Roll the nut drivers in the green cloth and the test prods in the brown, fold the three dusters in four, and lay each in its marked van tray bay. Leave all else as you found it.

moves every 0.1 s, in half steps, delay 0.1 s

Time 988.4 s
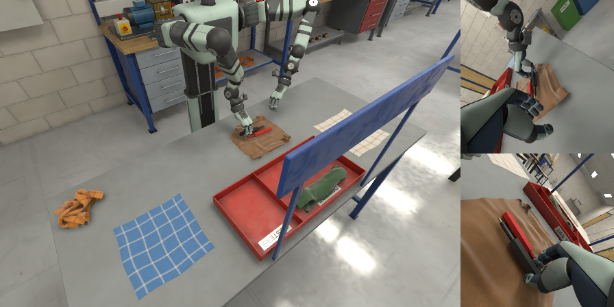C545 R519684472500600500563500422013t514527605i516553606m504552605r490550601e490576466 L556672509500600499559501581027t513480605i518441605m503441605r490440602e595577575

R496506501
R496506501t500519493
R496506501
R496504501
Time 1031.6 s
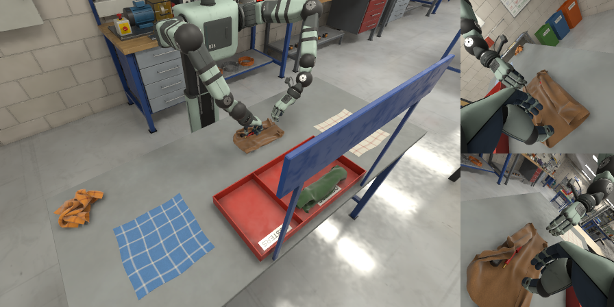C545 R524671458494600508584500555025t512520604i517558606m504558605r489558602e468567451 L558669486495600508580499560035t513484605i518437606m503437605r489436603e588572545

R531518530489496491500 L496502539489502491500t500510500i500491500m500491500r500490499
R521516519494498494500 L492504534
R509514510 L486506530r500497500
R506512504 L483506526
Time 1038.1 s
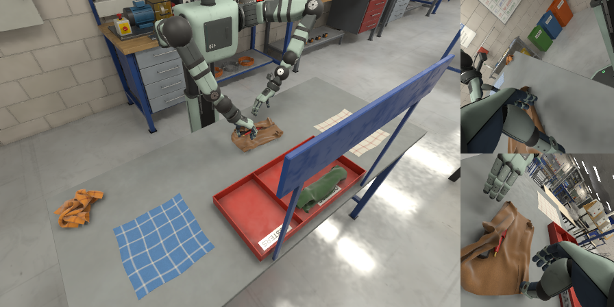C545 R515670450500600500600500500040t512513604i518566605m504566605r489566602e458561448 L538675506500600500583500556081t513510603i518411604m503410606r489410602e591574552

R477494468502534499500 L479504494
R484498476504532499500 L478506490e497516484
R487502479502532499500 L477508488e493520479
R489500480501532497500 L479508488e493512477
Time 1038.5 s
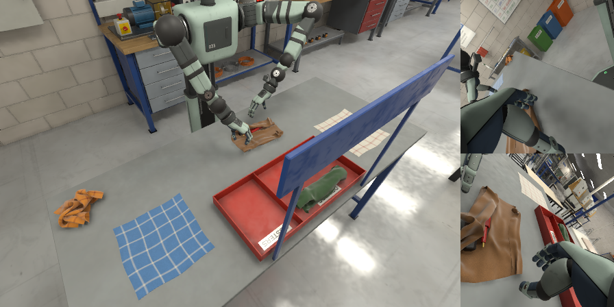C545 R512670444500600502597500477040t512513604i518566605m504566605r489566602e454560448 L534676504500600500583500556081t513510603i518411604m503410606r489410602e591576550

R488502483503532497500 L479508488e489512474
R488502483504532499500 L478508490
R488502481502532499500 L476510491
R488500481502530499500 L477508488
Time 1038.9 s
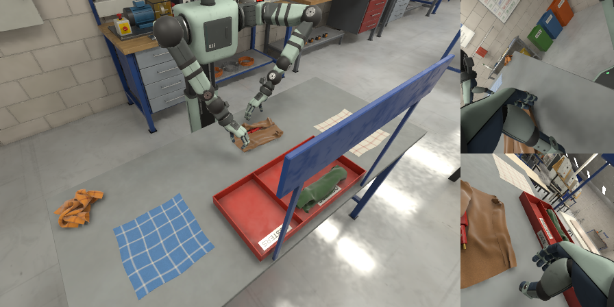C545 R509671439502600504587500451040t512513604i518566605m504566605r489566602e453560447 L529678501500600500583500556081t513510603i518411604m503410606r489410602e588579543

R488500481504530499500 L479508488
R489500480503530497500 L480508490
R492500490501518497500
R496500499500506500500 L494500500
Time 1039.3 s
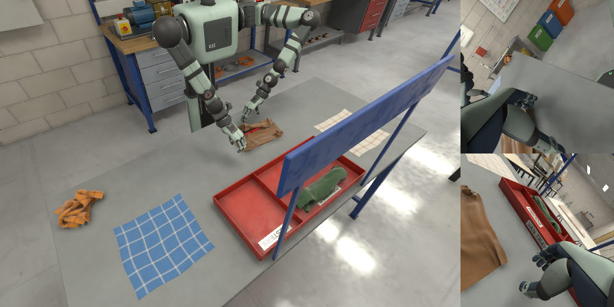C545 R507671435505600506576500435040t512513604i518566605m504566605r489566602e452561447 L526680498500600500583500556081t513510603i518411604m503410606r489410602e586581539

R499498503
hold
hold
hold
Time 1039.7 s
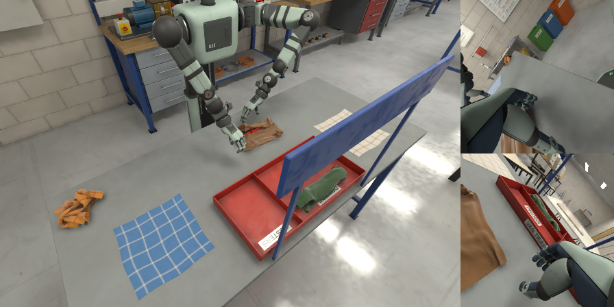C545 R507671435505600506576500435040t512513604i518566605m504566605r489566602e452561447 L525680498500600500583500556081t513510603i518411604m503410606r489410602e586581539

L501500502
L503500503
hold
hold
L498498501
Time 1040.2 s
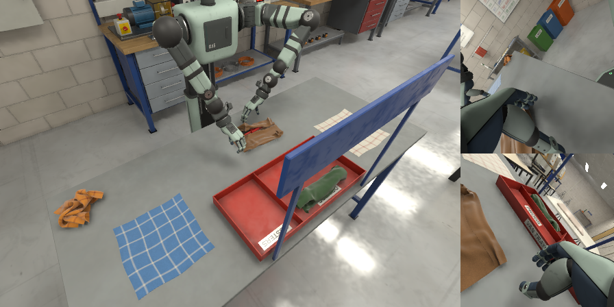C545 R507671435505600506576500435040t512513604i518566605m504566605r489566602e452561447 L526680499500600500583500555081t513510603i518411604m503410606r489410602e586581539

hold
L500498500
L503498497
L506500492
L506500492
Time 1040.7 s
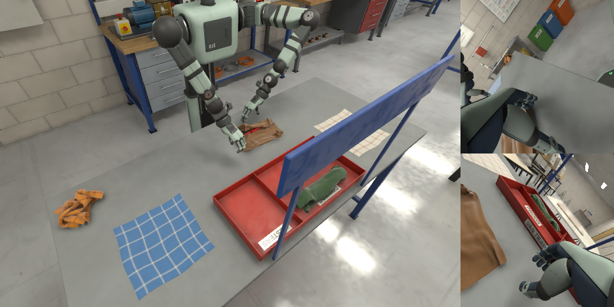C545 R507671435505600506576500435040t512513604i518566605m504566605r489566602e452561447 L526680498500600500583500556081t513510603i518411604m503410606r489410602e586581539

L504498492500498500500
L504498492
L506498492
L506498492
